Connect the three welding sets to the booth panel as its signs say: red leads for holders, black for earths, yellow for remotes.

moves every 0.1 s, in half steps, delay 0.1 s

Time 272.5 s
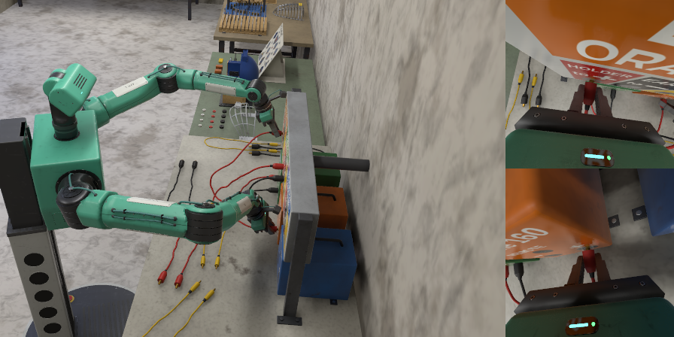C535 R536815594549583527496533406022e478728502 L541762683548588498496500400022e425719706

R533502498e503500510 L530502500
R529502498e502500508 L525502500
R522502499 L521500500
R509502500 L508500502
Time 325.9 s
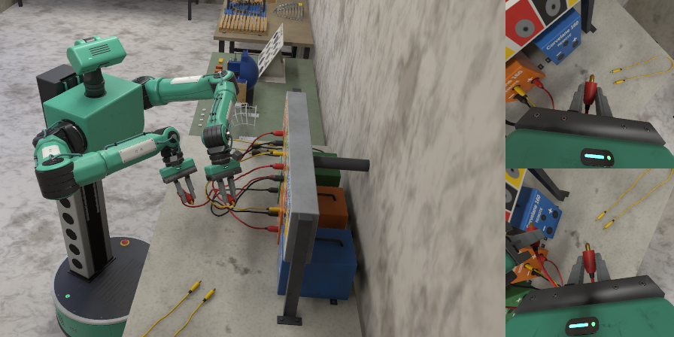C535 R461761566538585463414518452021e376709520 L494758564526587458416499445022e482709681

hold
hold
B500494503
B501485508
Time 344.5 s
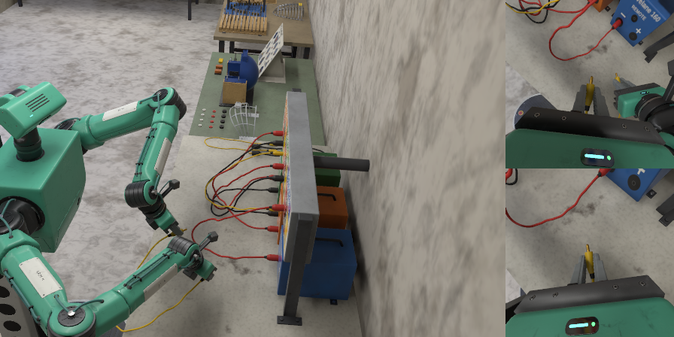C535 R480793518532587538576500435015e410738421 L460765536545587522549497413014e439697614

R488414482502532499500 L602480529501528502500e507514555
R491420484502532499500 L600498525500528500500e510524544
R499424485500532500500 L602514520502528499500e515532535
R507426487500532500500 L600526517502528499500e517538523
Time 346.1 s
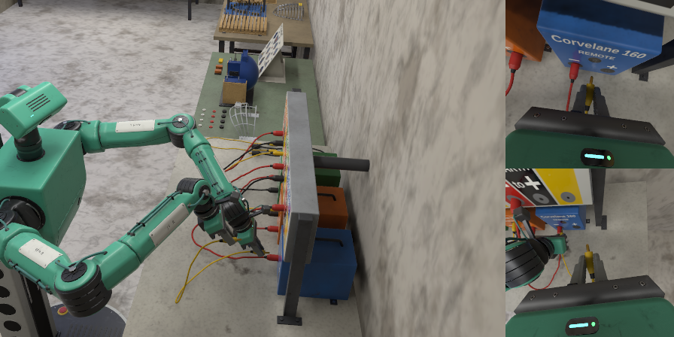C535 R499752511549587507512501401015e418716433 L524797545550587497496499400014e449729623

R505496502 L506500499
hold
hold
hold
hold
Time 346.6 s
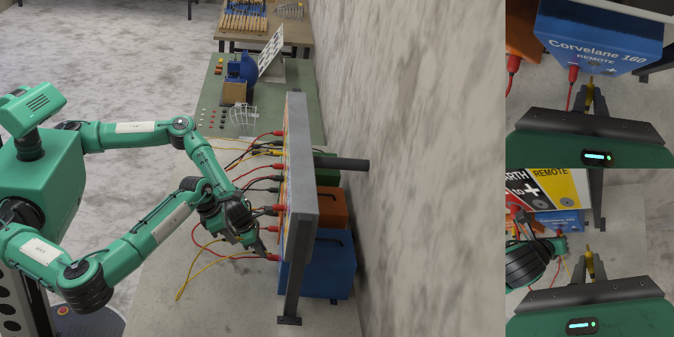C535 R500751511550586506511500401015e418716433 L525797545550587497496499400014e449729623

hold
L512504501
L527508499499500498500
L527508499
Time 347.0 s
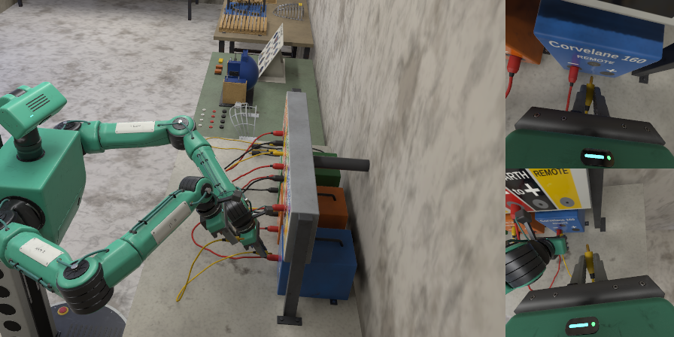C535 R500751511550586506511500401015e418716433 L527797545550587497496499400014e449731621

L518504499
L513500500
L516500500
L519500501
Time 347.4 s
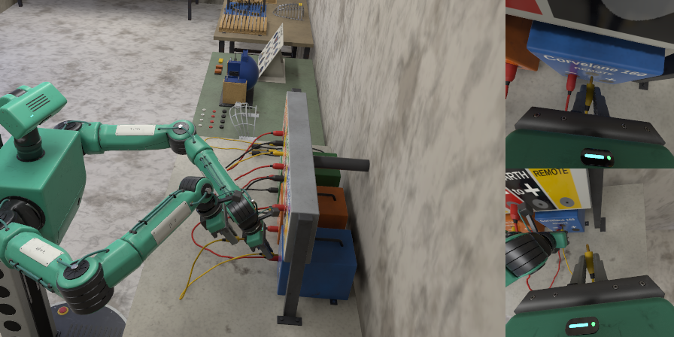C535 R500751511550586506511500401015e418716433 L532798544550587497496499400014e449733618

L518500499
L512500501
L505500502
hold
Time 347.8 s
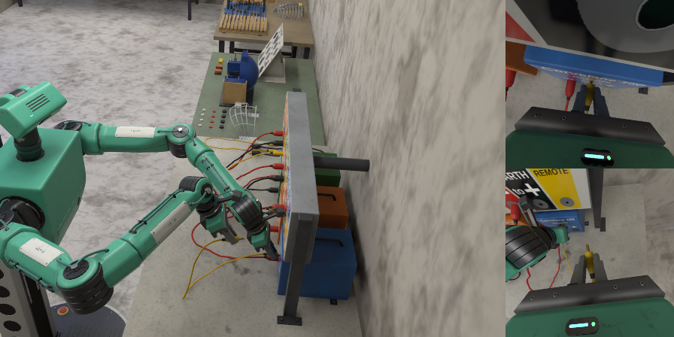C535 R500751511550586506511500401015e418716433 L535798544550587497496499400014e449734616

hold
L512500501
L519500501
L525500500
L525500500
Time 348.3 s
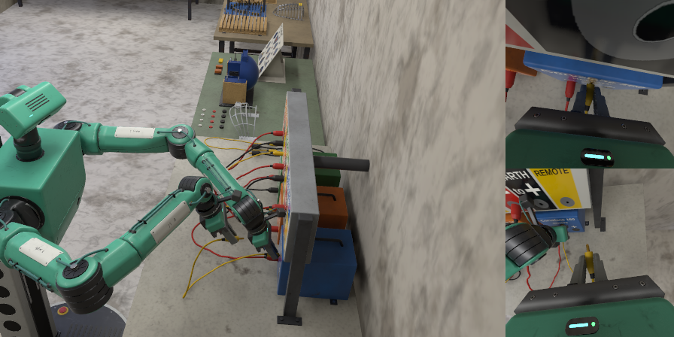C535 R500751511550586506511500401015e418716433 L536798544549587497496499400015e449735615

L525500500
L522500502
L508500502
L495502503e500484516
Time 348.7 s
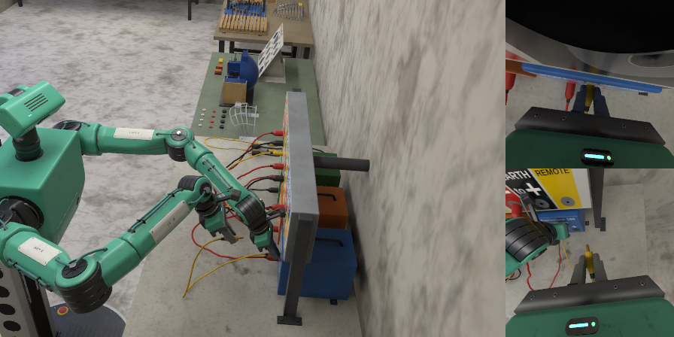C535 R500751511550586506511500401015e418716433 L537798544548588497496499400015e449736614

L492500502e499486512
hold
hold
L494500501
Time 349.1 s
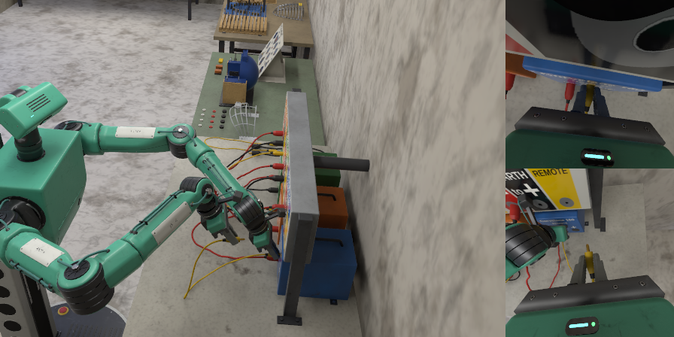C535 R500751511550586506511500401015e418716433 L537798544550586497496499400014e449734616

L494500501500500500521
hold
hold
hold
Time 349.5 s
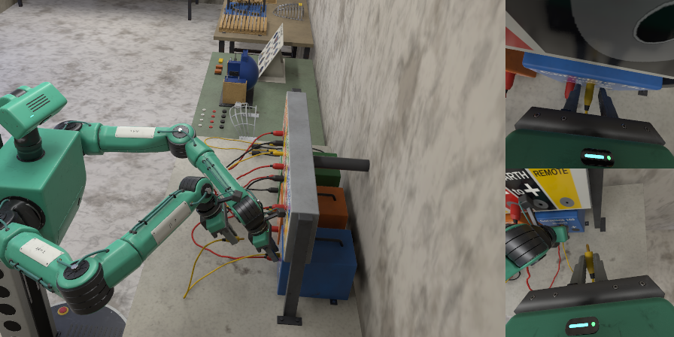C535 R500751511550586506511500401015e418716433 L536798544550586497496499400035e449734616

hold
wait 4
L497500499
hold
hold
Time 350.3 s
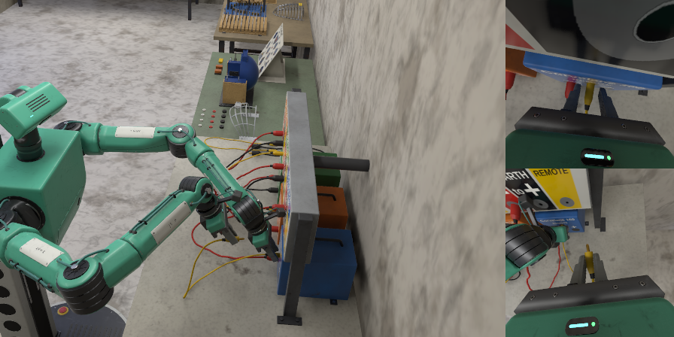C535 R500751511550586506511500401015e418716433 L536798544550586497496499400035e449734616

hold
R505502502500502500500 L485478501
R512504501 L471454502
R517504502501504502500 L453432501
R521504505501504502500 L438424499e491444534
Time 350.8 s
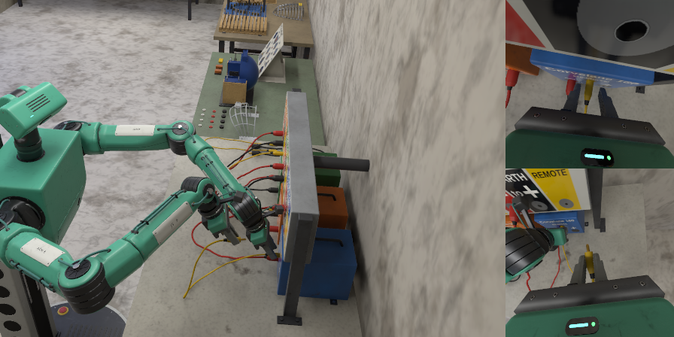C535 R502752511550586506511501401015e419716434 L533793544550586497496499400035e449730618

R525508509500506500500 L425424504e488438541
R528512514498506501500 L416432509e484438545
R529514525498506501500 L408442515e482446551
R531518533498508501500 L402450521e479450554
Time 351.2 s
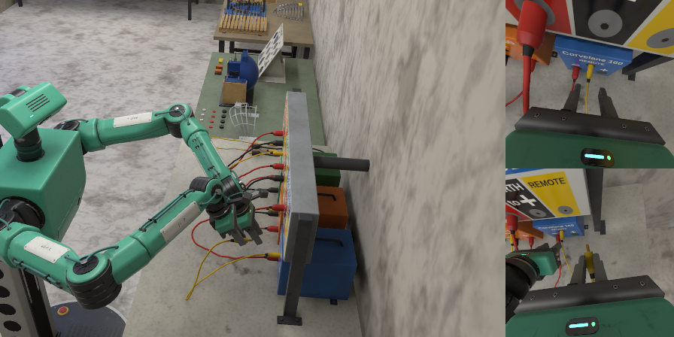C535 R507753513549587504507501400015e422716438 L519778545551586497495499400035e446718627

R534524541500510500500 L398460526e478456555
R533526544500510500500 L398466526e477462551
R534528543497508499500 L404474524498500501500e477468546
R534526538497508499500 L416480521
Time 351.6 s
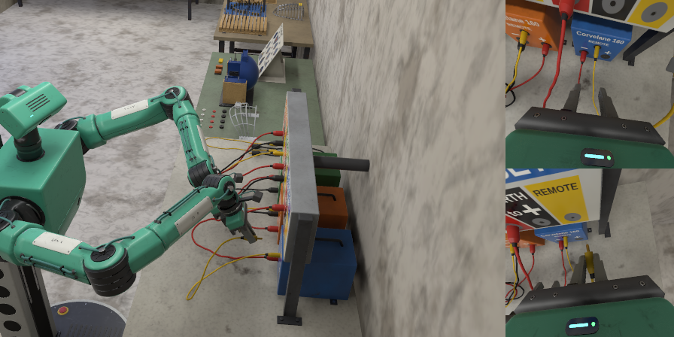C535 R516759522548588500499500400015e431718452 L495768550551586497495499400035e440706642

R533518528e522504545 L435488515
R530508513500502500500 L454492507
R522502504 L470496503
R516502500 L480498502
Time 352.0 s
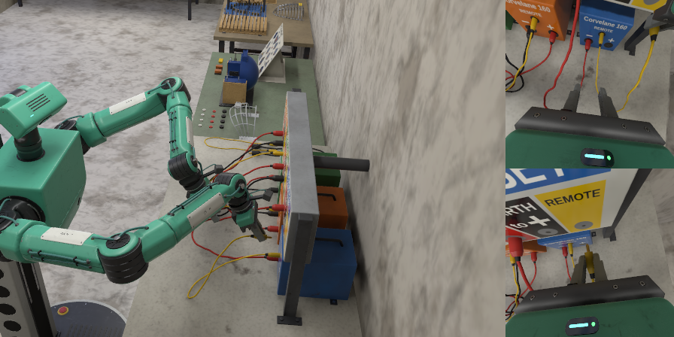C535 R523762526548588497496499400015e434718459 L483765553551586496495498400035e438703645

hold
hold
hold
hold
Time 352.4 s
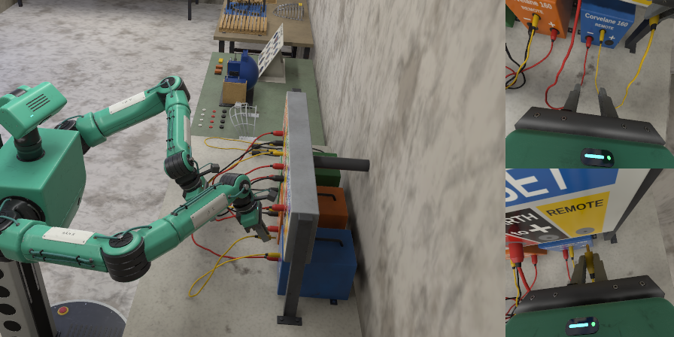C535 R525762527548587497496499400015e435719460 L482765553550586496495498400035e438703646

R498500501
R501500502
R512504501501500497500
R523506501
R525506500
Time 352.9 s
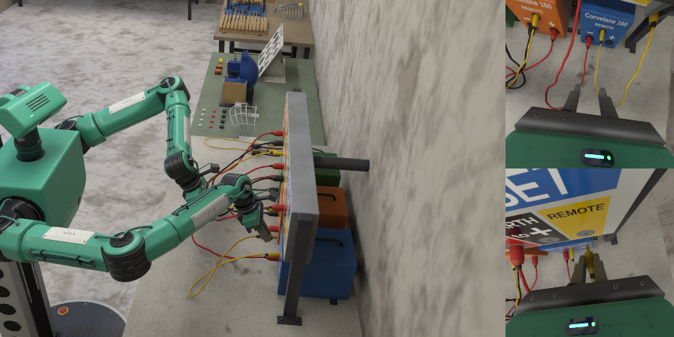C535 R527763527549587498496499400015e435720461 L482765553550586496495498400035e438703646

R522502499
R518500499
R515498499 L496500500
R518500499
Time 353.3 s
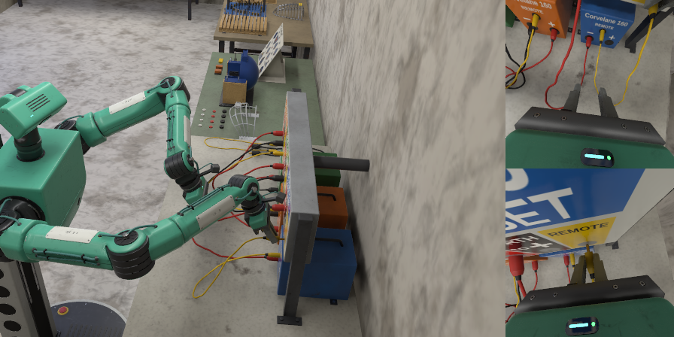C535 R532763527549587498496499400015e437721464 L482765553550586496495498400035e438703646

R518500499
R513500500
hold
R506500499
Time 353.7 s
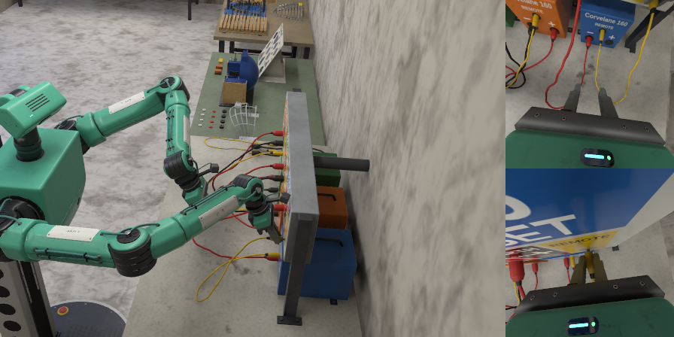C535 R534763526548588498496499400015e438721466 L481765553551586496495498400035e438703646

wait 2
R513500500
R522500499
R527500499
R531500499
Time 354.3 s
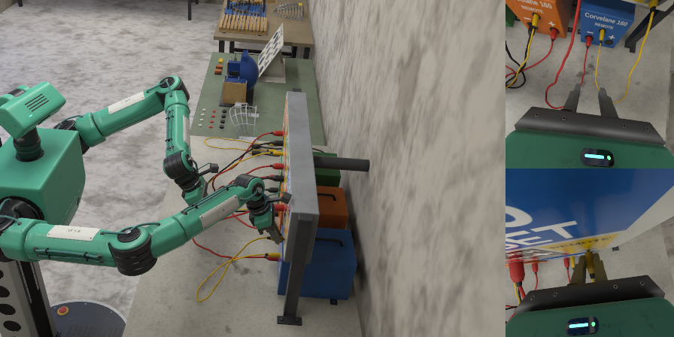C535 R535763526547588498496499400015e438722469 L481765553551586496495498400035e438703646

R526500497501500493500e503498510
R524500498e500494504
R510500497
R497500499
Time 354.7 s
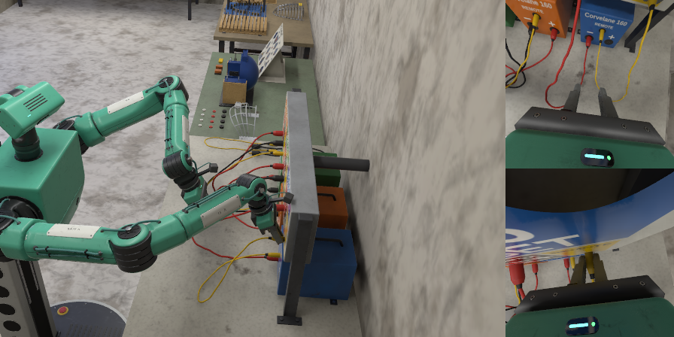C535 R535763526547588497496499400015e438721469 L481765553551586496495498400035e438703646

R493500499
hold
hold
hold
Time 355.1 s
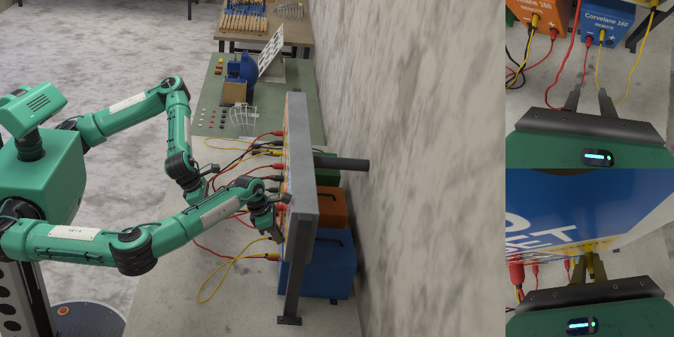C535 R535763526550587498496500400015e438721466 L482765553550586496495498400035e438703646

R496498502500500500521
hold
hold
hold
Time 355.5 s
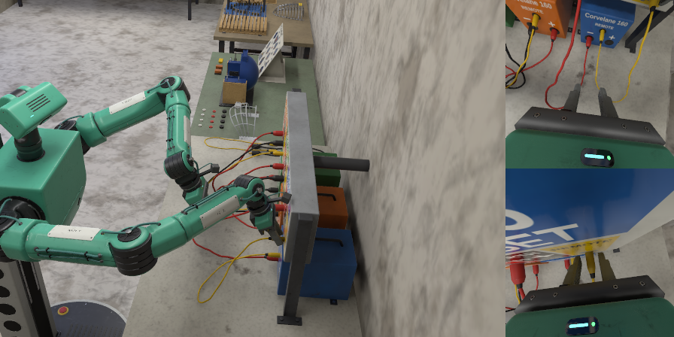C535 R535763527549587498496500400036e438721467 L482765553550586496495498400035e438703646

hold
R497502499
hold
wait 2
R484476500 L506496511500502500500
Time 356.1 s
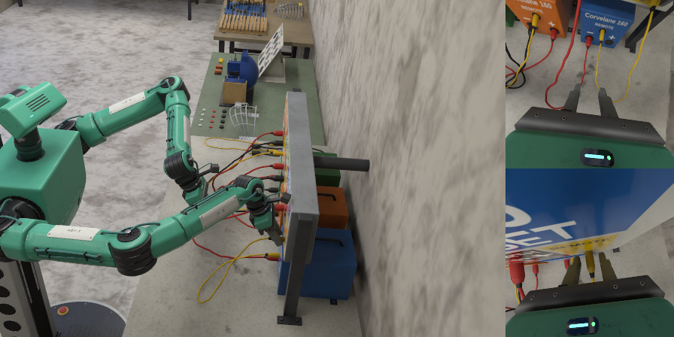C535 R535763526549587498496500400036e437721466 L482765553550586496495498400035e438703646

R467452502 L514490522502506499500
R444438510500502500500 L523482538502508499500
R424440519500506500500e481460478 L531478549500510500500
R408454527500510500500e480456479 L538476557500512500500
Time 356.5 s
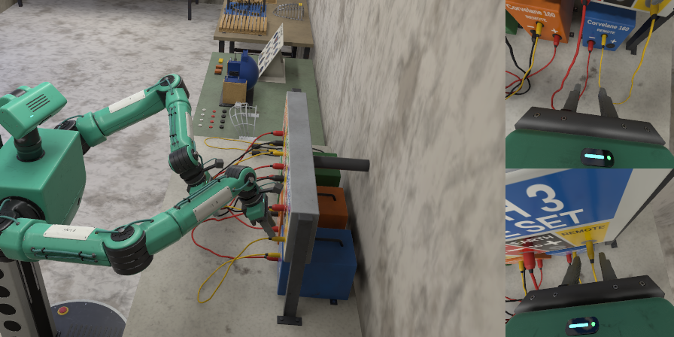C535 R525751528550587497494500400036e434714462 L487762560550586494490499401035e436704653

R399476536500514500500e483466486 L539474559501514497500
R399492541500516500500e488474495 L538474557501514497500
R406500541500514500500e493478504 L535476552502512499500
R421504536500512500500 L530480543502510499500
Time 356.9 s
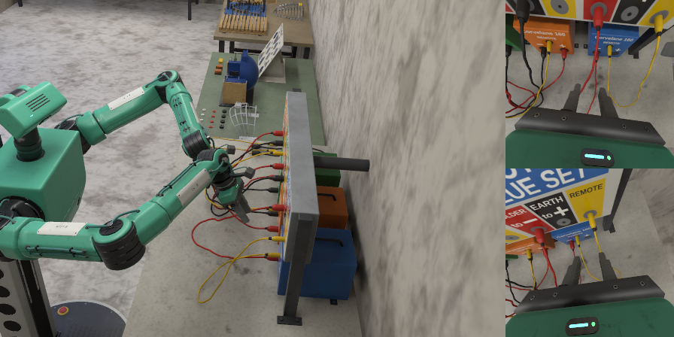C535 R505748536550586492484500401036e431708460 L495756572550586490480500402035e432705664

R442504527500510500500 L522484532501508497500
R467504515 L510492518
hold
hold
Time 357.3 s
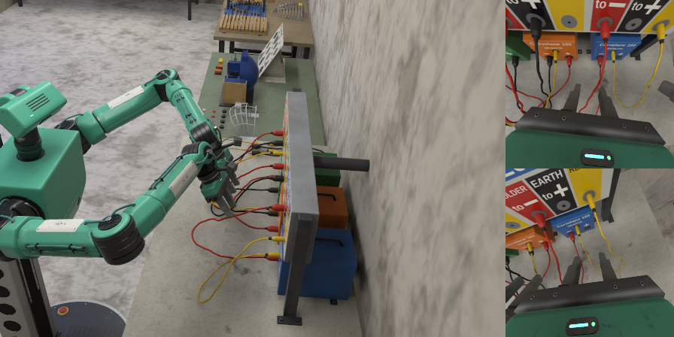C535 R497748540550586489480500402036e431706461 L499754577551585488477500403035e430706667

hold
R497500499500502500500
hold
R497500499500500500500 B501504502
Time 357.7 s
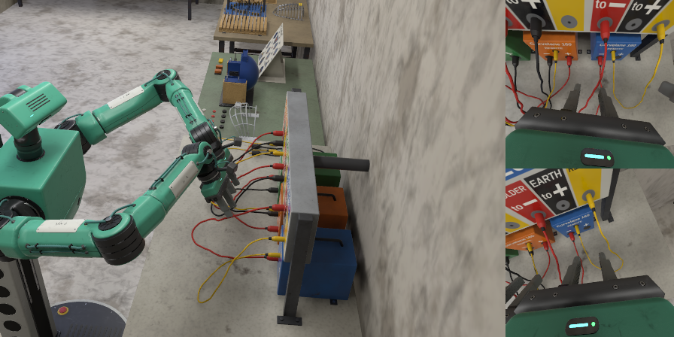C535 R497748540550586489479500402036e431706461 L499754576551585488477500403035e430706667

B504511505
B507519509
B509527512
B511534516
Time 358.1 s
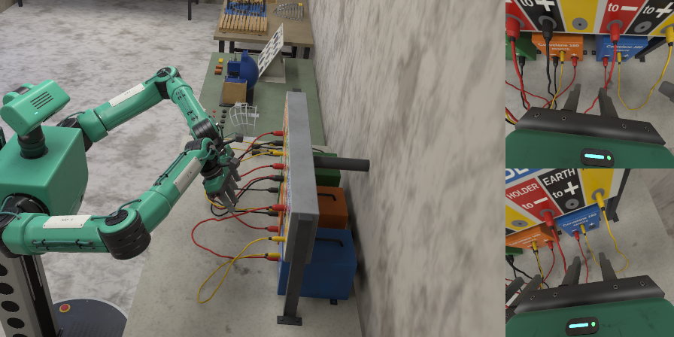C535 R499748548550586490481500402036e434706466 L500754585551585489479501402035e431706672

B514541519
B516547522
B517552525
B518557527
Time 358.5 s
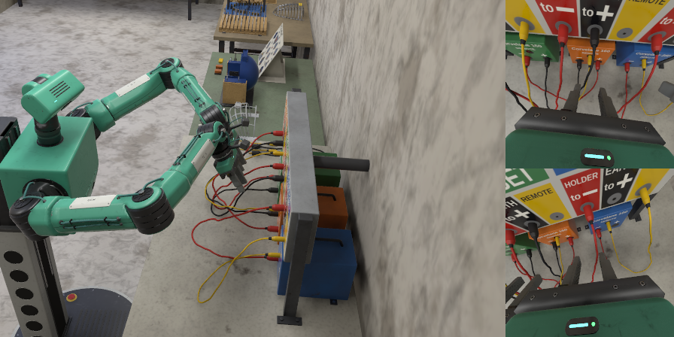C535 R506748576550586493487500401036e445706489 L505754613552585492484501401035e430706694

B519561529
B521565531
B522567532
B522569532
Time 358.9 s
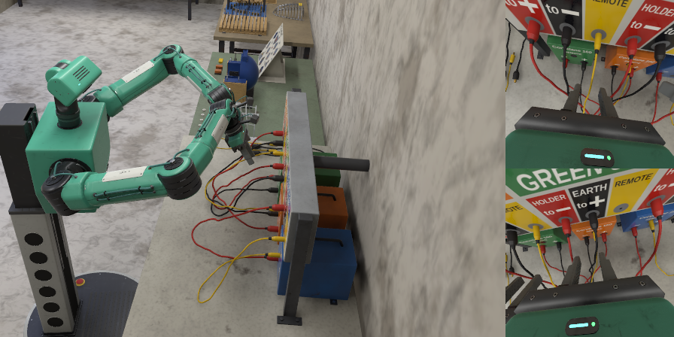C535 R514748624551586498497500400036e463706535 L509754660552585497494500400035e426706737

B522569533
B522569533
B521567532
B520565531
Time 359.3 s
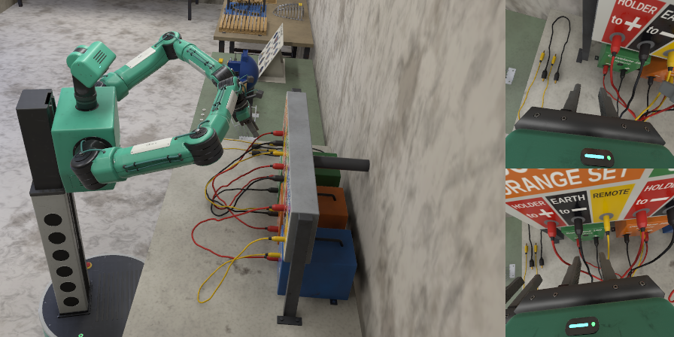C535 R517749670551586503506499400036e475706576 L509754706552585502504500400035e418706775

B520562530
B519558527
B518554525
B516548523
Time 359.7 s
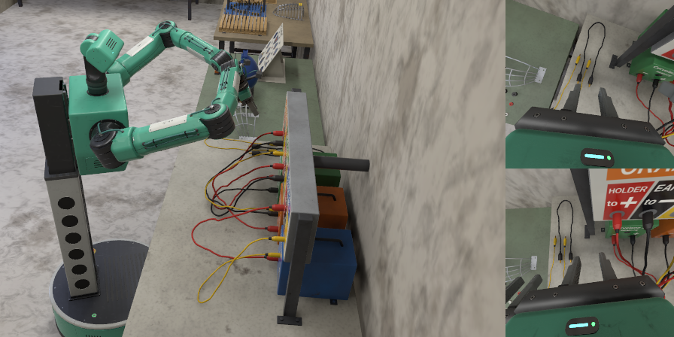C535 R516749710550586507515499401036e481706613 L504754745552585506512500401035e409706806

B513540520
B511534516
B509527513
B507520510
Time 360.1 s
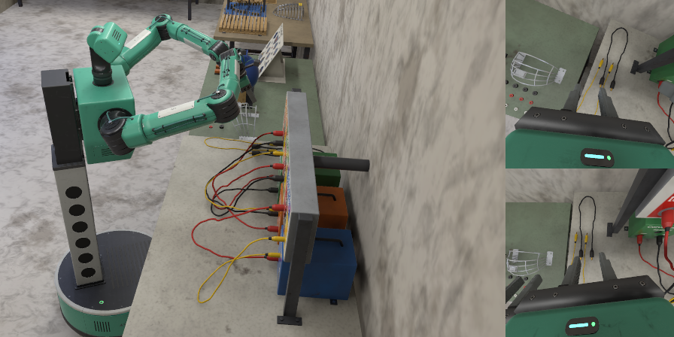C535 R513748735550586509520499402036e484706636 L500754769552585509517500401035e402706825

B505512506
hold
hold
hold
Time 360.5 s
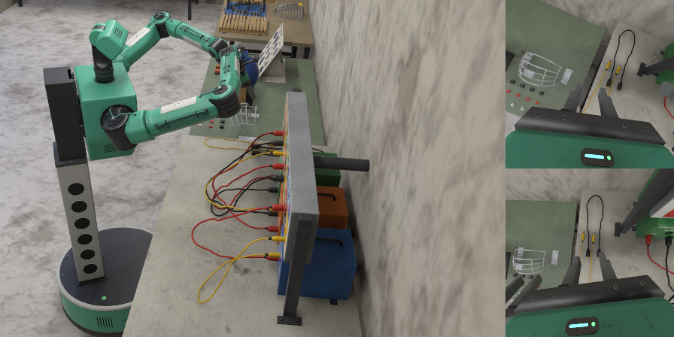C535 R513749739550586510521499402036e485706641 L500754774551585510518500402035e401706829

hold
hold
R498502501
hold
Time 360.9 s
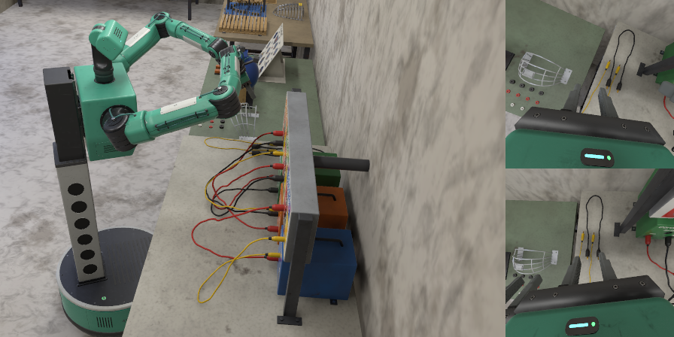C535 R513749739550586510521500402036e485706641 L500754774551585510518500402035e401706829

hold
hold
R500504500 L497504499
R509522500500504500500 L500518500500502500500
R522544502500508500500 L502534504500506500500
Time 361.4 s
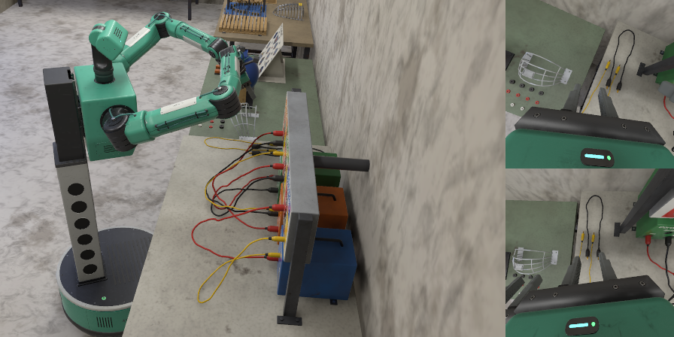C535 R513749739550586510520500402036e485707641 L499754773551585510518500402035e401707829

R534564504500512500500 L506550506500508500500
R540578506500514500500 L507562508501508502500
R543588504500514500500e511540524 L507570508501510502500e507532508
R546590505500516500500 L507572508498510501500e505534509
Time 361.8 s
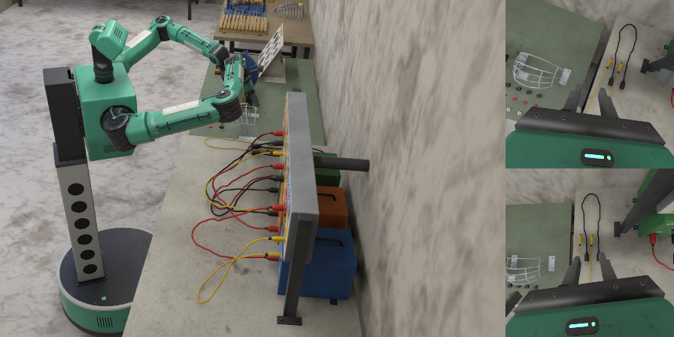C535 R521763740550586505511499401036e487715645 L501766775551586507512501401035e402713831

R546588505500516500500 L507570508498510501500e505536509
R544590506500516500500 L508572507500510500500e508540507
R546590505500516500500 L512570505500510500500e511538503
R546590505500516500500 L514568504500510500500e512534501
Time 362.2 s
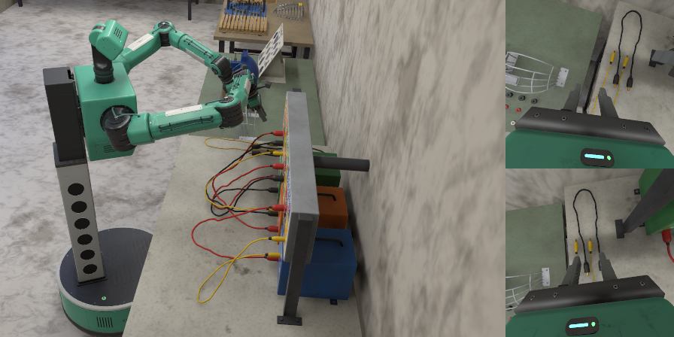C535 R530780741550587500501499400036e489722650 L503779777551586503506500400035e403719832

R543584504500514500500 L515562503500510500500
R540578503502514499500 L514556501500508500500
R531564503502512499500 L514544501500506500500
R522546502500508500500 L511532499500504500500
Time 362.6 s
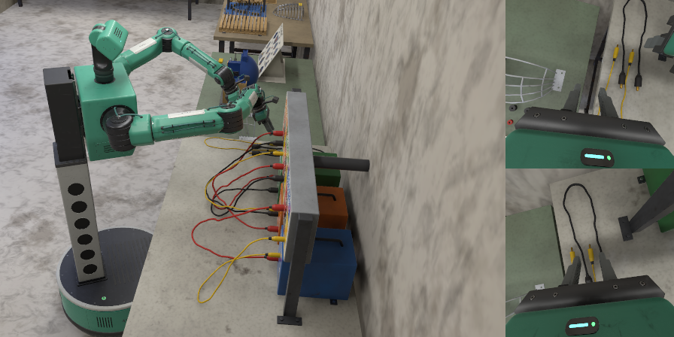C535 R540800743549587494488499401036e489736658 L507793778551586499499500400035e406727832

R512524501 L504518500500502500500
hold
hold
hold
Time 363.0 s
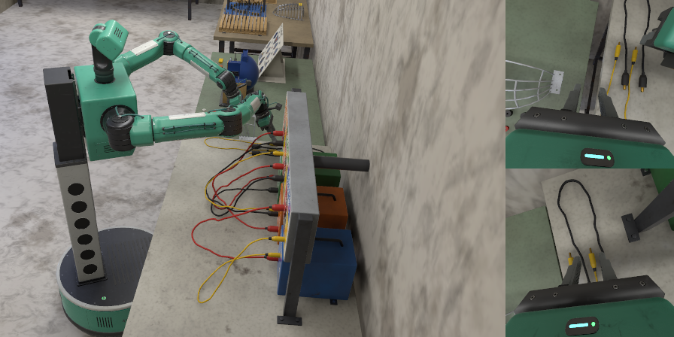C535 R543805743549587492486499401036e489738660 L508797778551586498497500400035e406729832

L499500498
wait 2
L498500496
R499500498
L499500498
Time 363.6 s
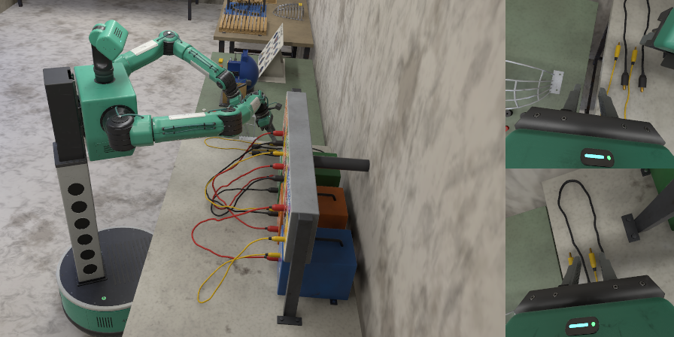C535 R543805743549587492486499401036e489738660 L508796777551586498497500400035e407729831

hold
hold
R498522496500498500494
R499546494502496499500e502518499
R501564493502494499500
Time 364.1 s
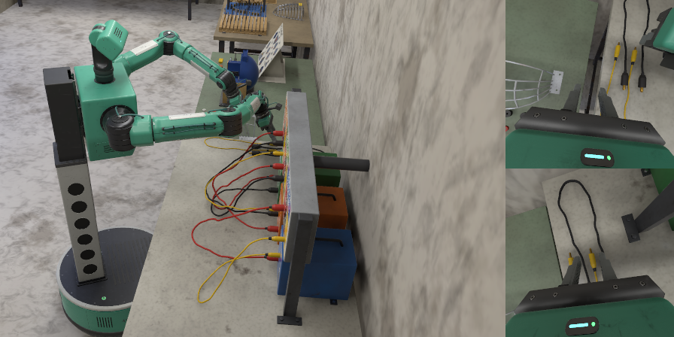C535 R543808743549587493487499401030e489740659 L508796777551586498497500400035e407729831

R499566494500494500500
R497560495500496500500
R499546498
R500530500
